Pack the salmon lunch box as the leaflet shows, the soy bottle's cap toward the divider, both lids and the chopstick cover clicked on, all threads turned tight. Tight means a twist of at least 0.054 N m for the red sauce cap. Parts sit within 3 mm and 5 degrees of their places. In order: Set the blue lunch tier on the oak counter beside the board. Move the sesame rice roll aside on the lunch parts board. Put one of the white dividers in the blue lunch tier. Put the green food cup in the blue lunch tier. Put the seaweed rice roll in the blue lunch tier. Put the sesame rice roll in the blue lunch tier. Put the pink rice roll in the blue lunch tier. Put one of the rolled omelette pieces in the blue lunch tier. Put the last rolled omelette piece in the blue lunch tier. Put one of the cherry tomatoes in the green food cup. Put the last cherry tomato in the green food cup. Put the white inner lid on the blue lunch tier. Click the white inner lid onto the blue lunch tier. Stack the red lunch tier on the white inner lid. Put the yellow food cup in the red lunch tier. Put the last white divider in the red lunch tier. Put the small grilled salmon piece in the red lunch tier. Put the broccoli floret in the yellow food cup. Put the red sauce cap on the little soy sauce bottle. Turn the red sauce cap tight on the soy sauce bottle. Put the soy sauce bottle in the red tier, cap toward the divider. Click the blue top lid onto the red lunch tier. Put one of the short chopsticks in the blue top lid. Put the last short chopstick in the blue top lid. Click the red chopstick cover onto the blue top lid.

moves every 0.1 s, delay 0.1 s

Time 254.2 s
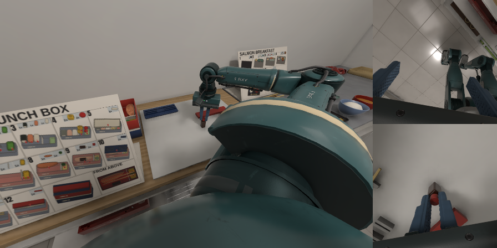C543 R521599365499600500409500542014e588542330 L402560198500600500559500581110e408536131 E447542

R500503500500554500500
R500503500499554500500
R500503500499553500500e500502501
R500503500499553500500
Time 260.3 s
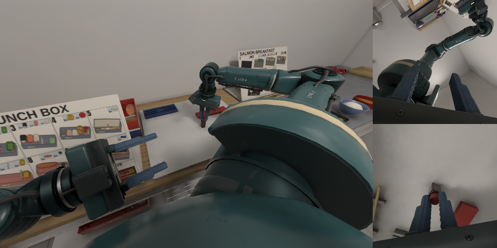C543 R521599365499600500420500560014e588542330 L488554289586501551464431562051e389558207 E447542

R500503500500552500500 L514500524494494485500
R500503500500553500500e501502500 L513503524494494485500
R500503500499553500500 L511504524493493485500
R501503500499553500500 L510507526493492486500
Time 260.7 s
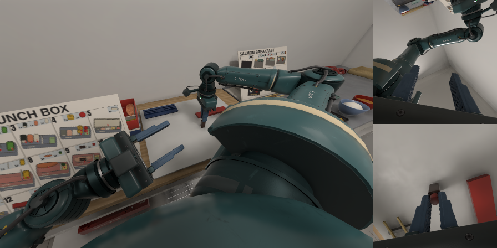C543 R521599365499600500494500600014e588542330 L495554300578485560441450564051e399574218 E447542

R501503500499553500500 L509509526492492487500
R500503500499553499500e500502500 L508512526492492488500e512513509
R500503500499553499500 L507515527492491489500e527525509
R500503500499553500500 L506518527491490490500e531532506
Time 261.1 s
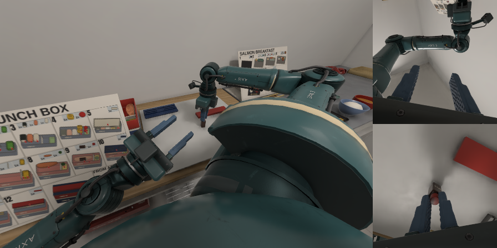C543 R521600365500600500567500574014e588542331 L498559312567478571426469560051e409585223 E447542

R501503499500554500500 L505522526490490491500e528526506
R500503499499553500500 L503524526491490493500e524518507
R500503500499553500500 L501527525491490494500e523516506
R500503500499553500500 L499528523490489496500e521514504
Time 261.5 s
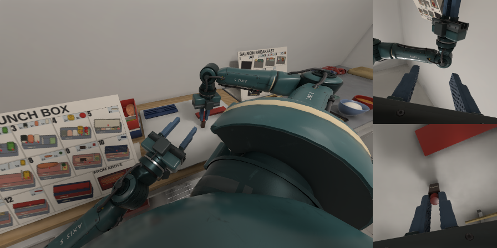C543 R521599365499600500600501504014e588543330 L500569323553481583415487551051e421595226 E447542

R500503500499553500500 L498530521490489497500e520512503
R500503500499553500500 L497531519491489498500
R500503500499554500500 L495530518491489499500
R500503500499554500500 L494530516491490500500
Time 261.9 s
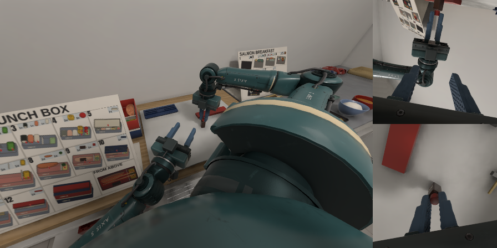C543 R521600365499600500573501432014e588542330 L499582332538491592407497538051e429599227 E447542

R500503500499549500500 L494528514492491501500
R501503500499531500500 L496518508
L499506503498498500500
hold
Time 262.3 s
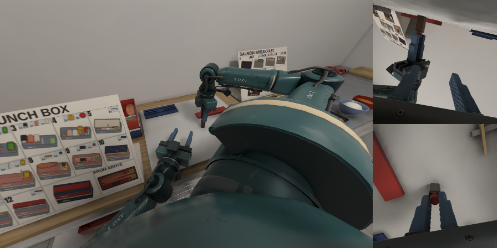C543 R521600365499600500524500403014e588542330 L497592336528500596404500528051e433601228 E447542

R500503499500500499500
hold
hold
R498491497499494500500
